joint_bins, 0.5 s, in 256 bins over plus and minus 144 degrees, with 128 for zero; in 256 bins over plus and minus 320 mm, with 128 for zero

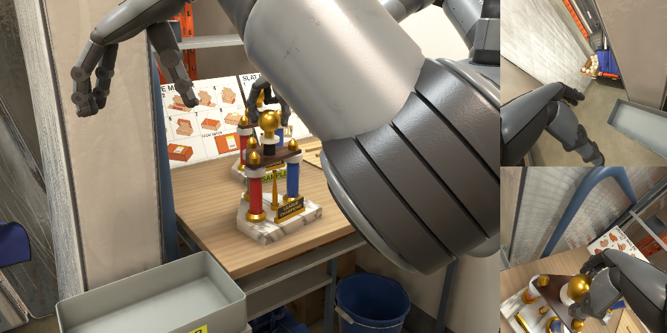R joints 126 56 -102 129 78 -58 89, 490 40 268, 1 -2 -100, 96 28 1, 60, tips 17 8 124, 27 84 125, 6 85 125, -13 40 65. L joints 100 147 -60 124 -83 100 -132, 291 440 408, 0 -1 -100, -64 -77 1, 96, tips 17 13 122, 29 -106 123, 6 -107 125, -18 -107 121. Torso joints 603. Base. Camera -162 645 509, 71 -59 -38, -65 -76 -3

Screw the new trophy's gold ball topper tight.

115 133 140 121 153 139 65 160 128 128 128 128 128 128 128 128 128 128 128 129 128 128 128 128 128 128 128 255 128 128 128 128 128 128 128 128 128 128 128 128 128 128 128 128
